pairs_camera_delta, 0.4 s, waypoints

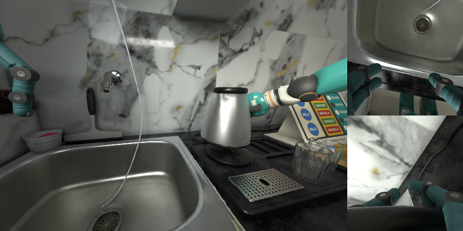R 238 -11 509, -56 27 78, 50 86 7, 20, tips 0 -15 143, 12 14 145, -12 29 147. L -269 -9 157, 0 97 22, 92 -9 39, 70, tips 0 44 146, 12 -42 147, -12 -42 147. Base. Head -13 12. Camera 243, 0 -98 -21

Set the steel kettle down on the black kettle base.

R: position x=+23 y=+11 z=+2 rotation rx=-3.2 ry=-0.2 rz=+1.7 grip=-16 thumb thumb_x=+0 thumb_y=+1 thumb_z=+0 index index_x=+0 index_y=+0 index_z=+0 middle middle_x=+0 middle_y=-14 middle_z=-2 | L: position x=+1 y=+0 z=-2 rotation rx=+0.1 ry=+0.0 rz=+0.0 grip=+1 thumb thumb_x=+0 thumb_y=+0 thumb_z=+0 index index_x=+0 index_y=+0 index_z=+0 middle middle_x=+0 middle_y=+0 middle_z=+0 | base forward=+0 left=+0 turn_left=+0.0
